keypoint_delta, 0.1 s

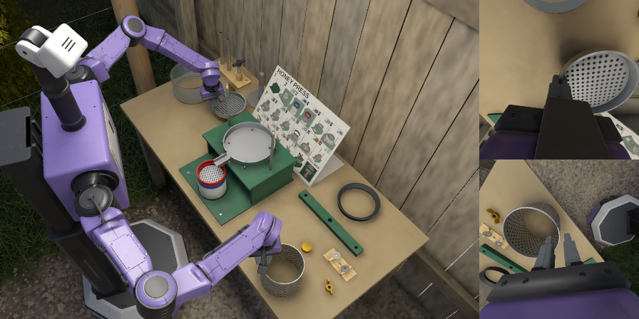R 56 1211 509, 0 100 0, -100 0 -9, 22. L -132 1326 1266, 1 100 1, 94 -1 34, 4. Base. Camera 1394, -1 80 59, 100 1 0

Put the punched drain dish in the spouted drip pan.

R500500500 L515434491496500497504500501 B500500500
